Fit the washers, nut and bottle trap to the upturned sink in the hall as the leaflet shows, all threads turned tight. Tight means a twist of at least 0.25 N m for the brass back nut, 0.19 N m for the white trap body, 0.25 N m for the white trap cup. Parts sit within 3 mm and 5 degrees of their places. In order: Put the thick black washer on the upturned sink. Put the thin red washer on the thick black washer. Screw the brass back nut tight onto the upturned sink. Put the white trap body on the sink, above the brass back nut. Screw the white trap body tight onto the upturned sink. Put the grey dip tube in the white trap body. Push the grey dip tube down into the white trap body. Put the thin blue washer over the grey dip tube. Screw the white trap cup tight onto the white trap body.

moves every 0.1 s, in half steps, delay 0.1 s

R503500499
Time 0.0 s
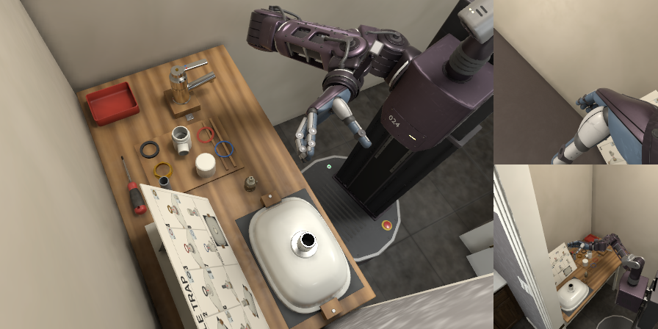C564 R548628316524504403403495475081t513490603i518589604m503590605r489590602l476588586e526660410

R503494499
R504480500e499482502
R504462500e499462502
R504448500e499450502
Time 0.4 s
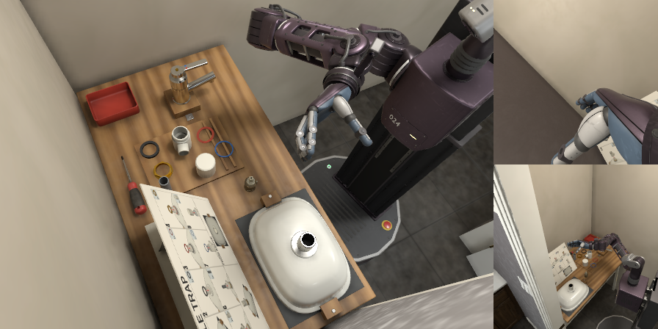C564 R548626316524504403403496475081t513490603i518589604m503590605r489590602l476588586e526659410

R503442499e500446500
R503440499e500446500
R503446499e500448500
R503456499e499454502
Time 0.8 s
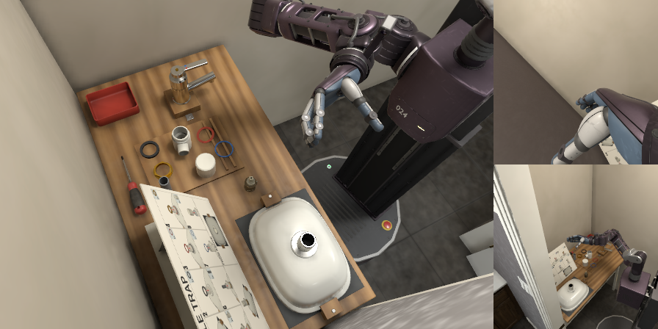C564 R548614316524504403403495475081t513490603i518589604m503590605r489590602l476588586e526648410

R503472499e499466504
hold
hold
hold
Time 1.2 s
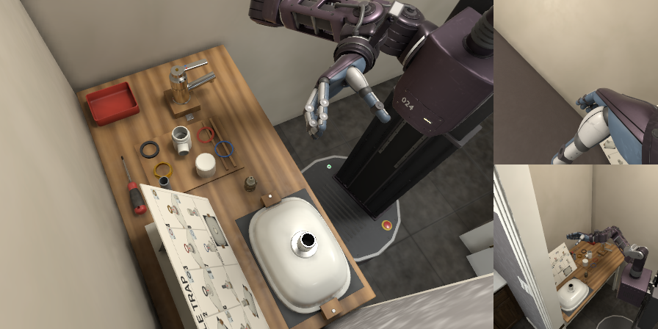C564 R548610316524504403403495475081t513490603i518589604m503590605r489590602l476588586e526641411

hold
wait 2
R504498500r500496501
Ri501500500m501500500r500476499l501487505
Ri502500500r501450481l504461502
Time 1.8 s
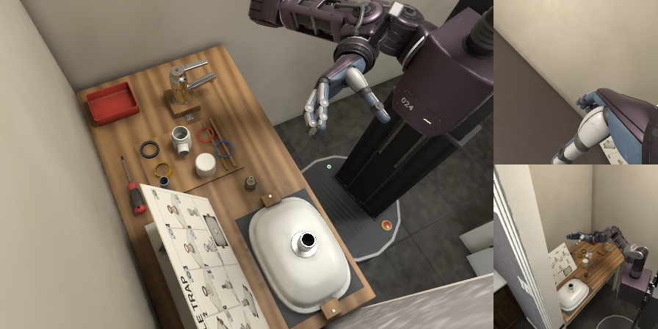C564 R548609316524504403403496475081t513490603i518589604m503590605r489587603l476587586e526642410

Rm502500500r502452459l506448481
Rr502473457l504462461
Rr501494474l502486467
Rl500499482
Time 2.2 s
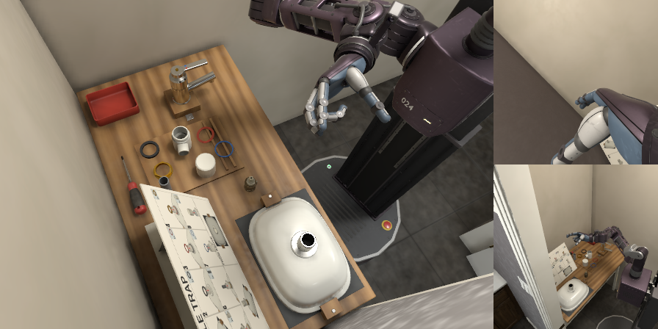C564 R548609316524504403403496475081t513490603i520589604m505590605r491533561l482532561e526641410

hold
R501500498r500500499l500501498
R487504495502502501500r500500499l501500499
R461512491506504500500e498518506
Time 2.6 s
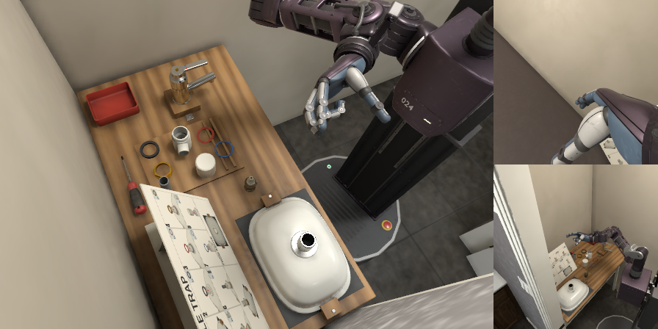C564 R548610316524504403403495475081t513489603i520589604m505590605r491534556l482533551e526642410

R423526489513508501500e496532509
R382544488520514499500e494546515
R344570492524516499500e495558517
R318598503528518500500e496568522
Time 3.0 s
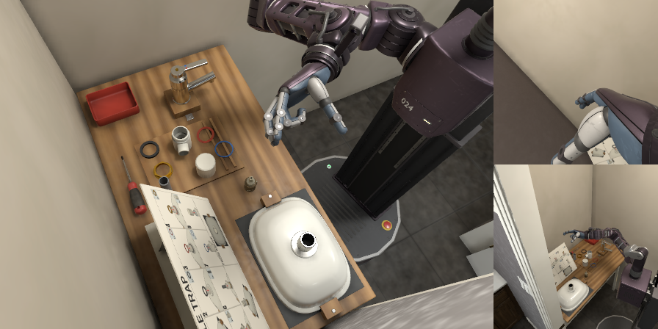C564 R530616314518514403402498481081t513489603i520589604m505590605r492534556l482532550e525647412

R295632524534520501500e501576530
R285664552538522502500e506578539
R286694585542522502500e511578543
R296718617546522503500e516578545
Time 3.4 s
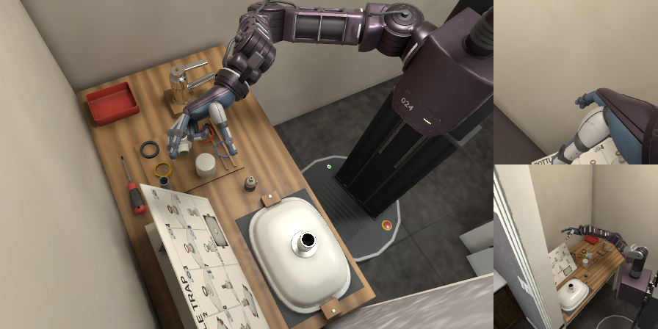C564 R489645320506536407400500494081t513489603i520589604m506590605r492534556l482532550e525661418

R321726646549522502500e520568547
R356722669548522504500e522560547
R391702676548518504500e523550544
R422680675546516503500e521542539
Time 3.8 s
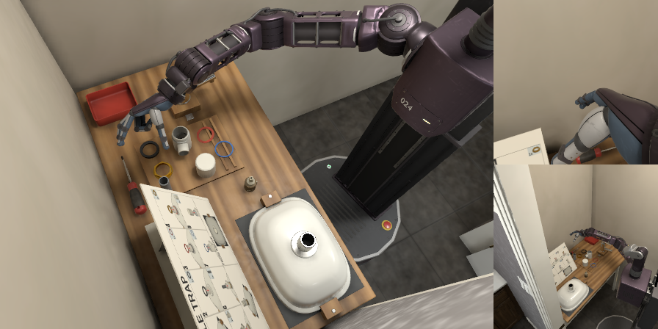C564 R454689350493564423400499507081t513489603i520589604m506590605r492534556l482532550e528675427

R449642654538512502500e519528533
R469606626530510501500e516522526
R485562580520506499500
R497530540511504500500
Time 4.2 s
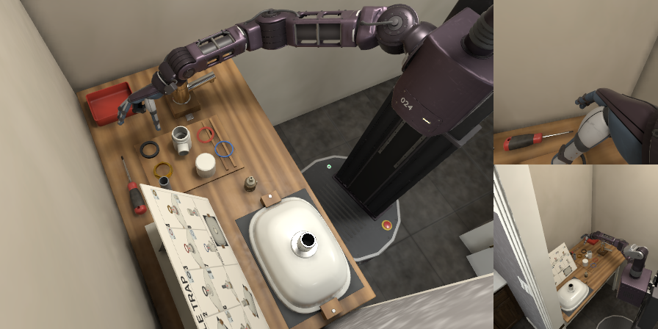C564 R444716379488580441401495513081t513489603i520589604m506590605r492534556l482532550e532681433

hold
hold
R501496498
hold
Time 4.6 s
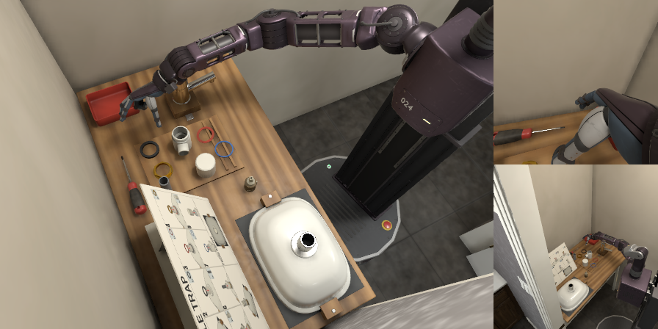C564 R444719382487582443401495514081t513489603i520589604m506590605r492534556l482532550e533682435

R503504499t500505501i500493501m500495500
R503524497
R502550494502502501500t500505501m500495500
R502580490502504501500t500504501m500499500
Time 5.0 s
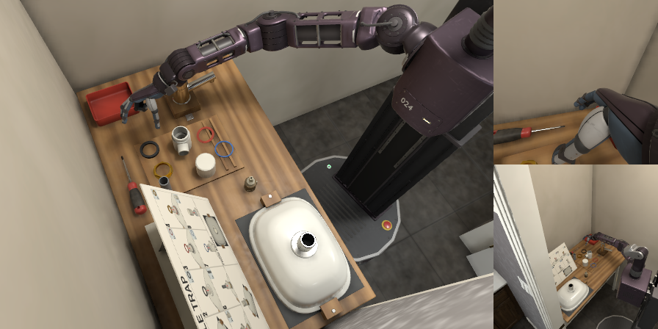C564 R444722382487582444401495514077t513494604i520582605m505585605r492534556l482532550e533683434

R503600486t500509501i500497500m500497500r500500499l500501499
R504602489500504500500t500501500i500499500m500499500r500500499
R504584491500504500500i500501500m500498500r500501500
R502558494r500500501l500500501
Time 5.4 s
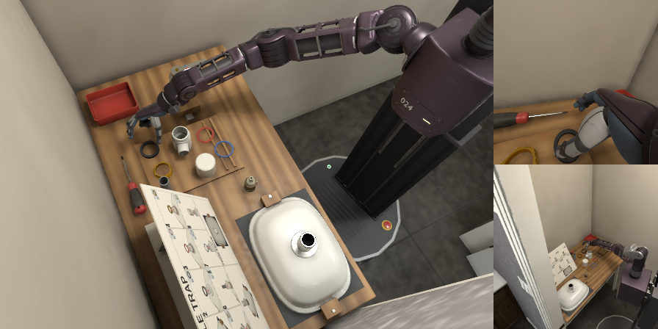C564 R444741380486582444402495517070t513499605i520580605m505583605r492534555l482533549e534690426

R501534496502502501500
R503516499
R503504499
hold
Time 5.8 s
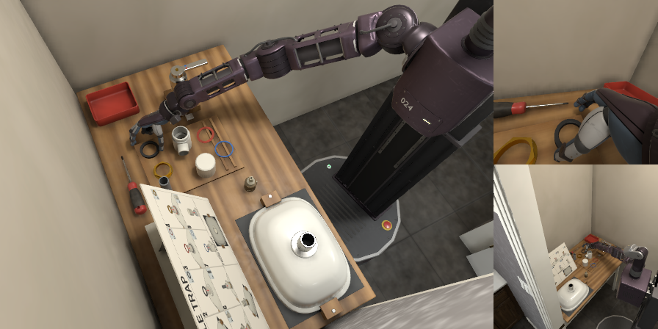C564 R444748379485582445402495518073t513497605i520582605m505582605r492534556l482533550e534693419

hold
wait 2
R504508500
R505516498
R505520498
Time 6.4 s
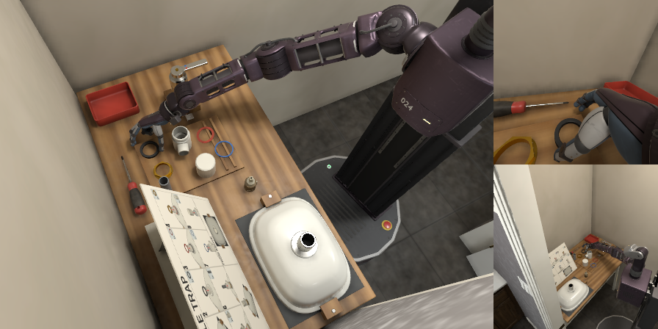C564 R444749379486582445402495518073t513497605i520582605m505582605r492534556l482533550e534693418

R505516498
R504510500
R504504500
hold
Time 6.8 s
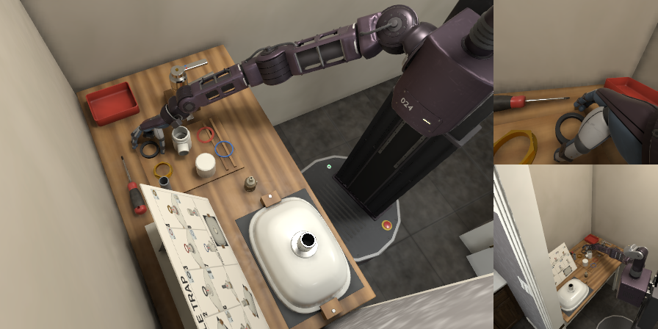C564 R444752379485582445402495518073t513497605i520582605m505582605r492534556l482533550e534694414

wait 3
Rt500511500i500488500m500488500
hold
Rt499510500i500489500m500489500
Rt499503500
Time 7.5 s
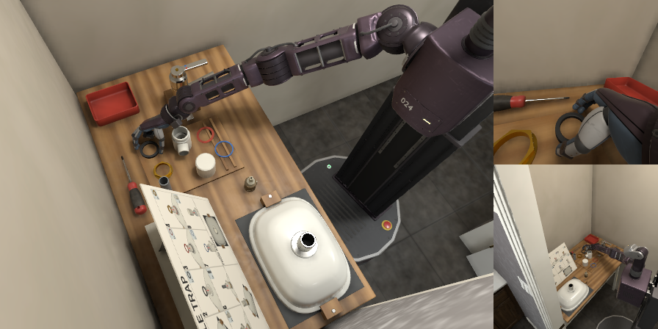C564 R444752379485582445402495518056t513505605i520573606m506574605r492534556l482533550e534694413

Rt500502500i500499500m499498500r500500499l500500499
Rt500508500i500499500m499495499r500500498l500500498
Rt501513500i500497500m499493499r500500497l501500498
Rl501500498
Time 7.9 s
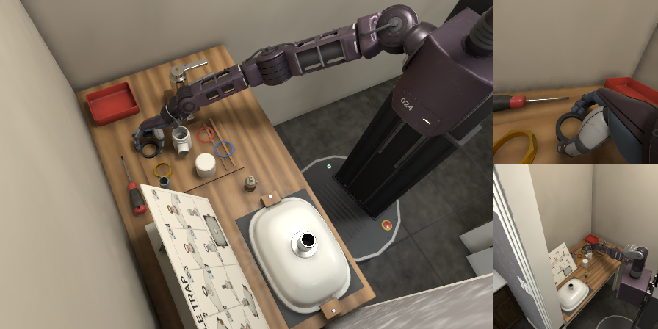C564 R444752379485582445402494518052t513506605i520568606m506573605r492534555l482533550e534694413

R503496499498502499500t500513499i500495500m500490499r500500498l501500498
R503492499i500496499r500500498
R502484501m500488498r500500498l500500498
R504478501r500500498l500500498
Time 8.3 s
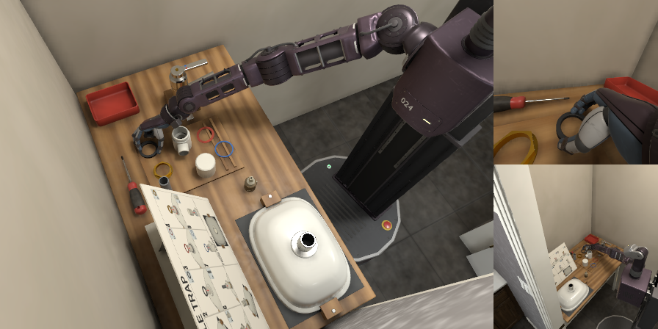C564 R444752379485582444402495519047t514509605i520563605m505573605r492534552l483533547e534694414

R504472500
R504470500t499512498r500500498l500501498
R504472500
R504480500
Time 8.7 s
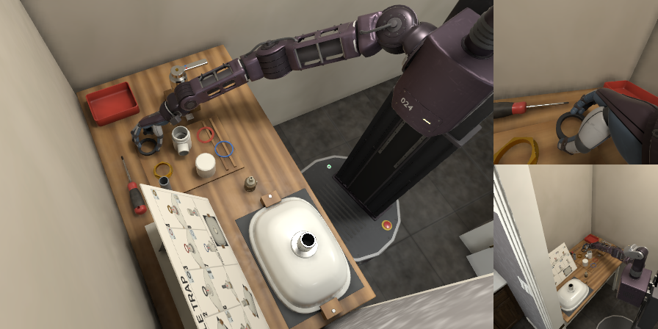C564 R444747379485582444402495519046t514509605i520562605m505573605r492533550l482533545e534693419

R504488500t498509499i500501500m500490499r500501499l500501499
Rt498507499i500502500m500491499r500501499
Rt498506500m500492499
Rt499506500i500502500r500501499
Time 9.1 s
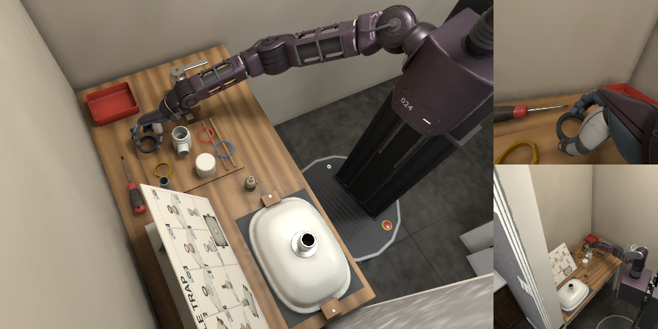C564 R444745379485582444402495519048t513508604i520563605m505573605r492534548l482535544e534692422

Rt500508500m500492499
Rt500512500i500499501m500491499r500501500
Rt500514499i500497500m500490498r499501500
R505496498
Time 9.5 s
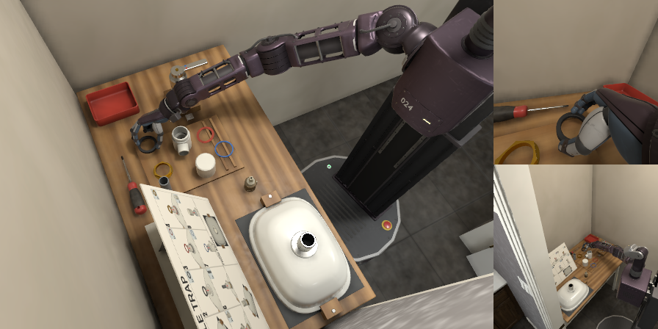C564 R444745379485582444402495519049t512507604i520565605m505573605r492535548l482535543e534693422

Ri500498500m500488499r500501499
Rt500512499m500489499
R504496500t500510499i500501500m500490499
Rt500508500
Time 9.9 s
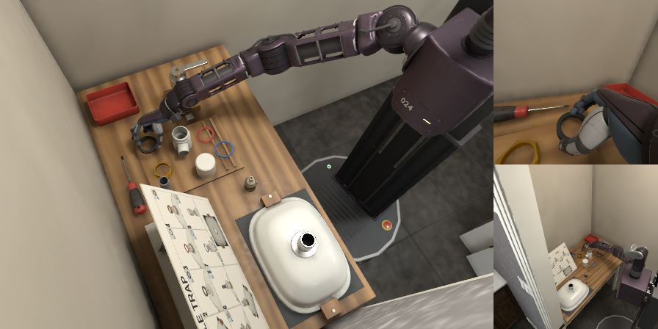C564 R444745379485582444402495519046t512508605i520562605m505573606r492536547l482535543e535693422

Rt500506500i500502500m500491499
R504496500i500502500m500492499r500500501
R511484494499496502500t500510499i500501500m500490498e498492521
R523466485499492502500t500514499i500498500m500489498
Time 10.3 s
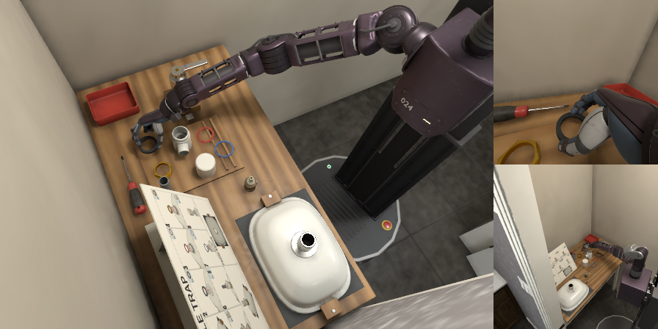C564 R444744379485582444402495519048t513507605i520564605m505573606r492536547l482535543e535693423

R549450470500484500500t500515499i500497500m500489498r500500499
R573442452500476500500t500514499
R596436437500470500500t500512499
R609434427500466500500t500510499i500501500m500490499
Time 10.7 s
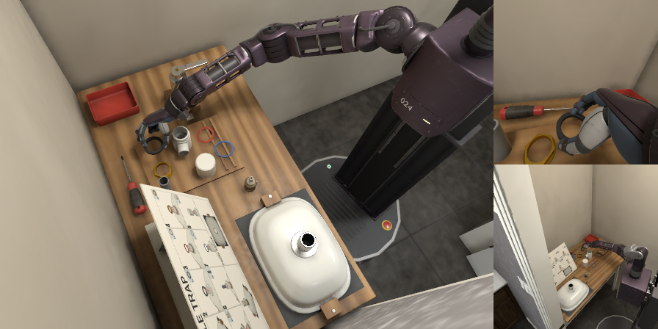C564 R452736373490582443401494509046t513508605i520561605m505573605r492536547l482535543e536690433

R615436423500462500500t499509499i500502500
R615438421500460500500m500491499
R617442422500460500500t499508500
R619444418500460500500i500501500e493484502
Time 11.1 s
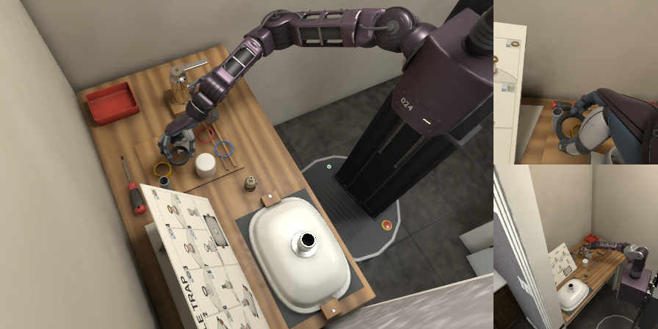C564 R474724359503582443401494486047t513508604i520563605m505573606r492536547l482535543e537687441

R619450418500460500500
R619452416501458498500t500511499i500499500m500490498
R622458415501458498500t500514499i500498500m500489498
R623464413500458500500t500515499
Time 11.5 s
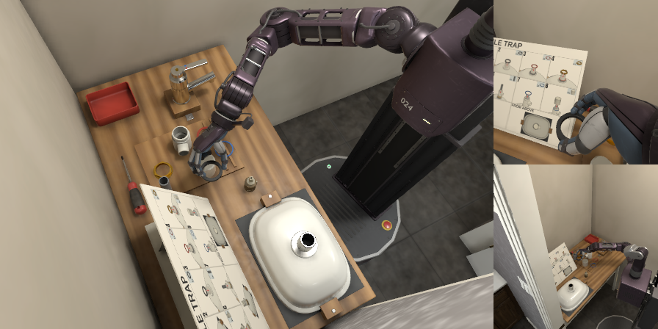C564 R497714343518582446408494460048t513507605i520563605m505572606r492536547l482535543e536686439

R625474414500458500500t500513499
R625480414498458499500t500512499m500490499
R622486415498458499500t500511499i500501500e492516428
R625494414500458500500t499510499e494516418
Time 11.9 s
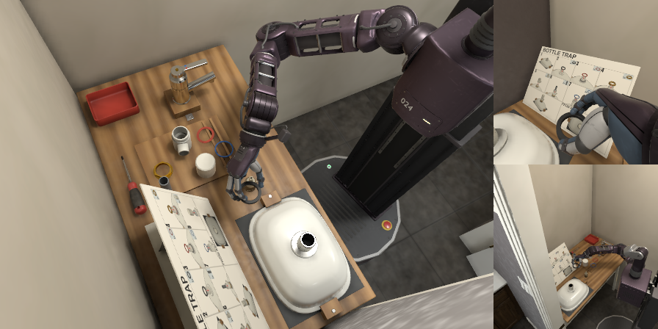C564 R522709327532582453423494436046t513508605i520562605m505573606r492536547l482535543e534689428

R619500418500462500500t499509499m500490498
R609502425500466500500t499508499i500501500
R592504436500470500500
R574510450500476500500m500491499
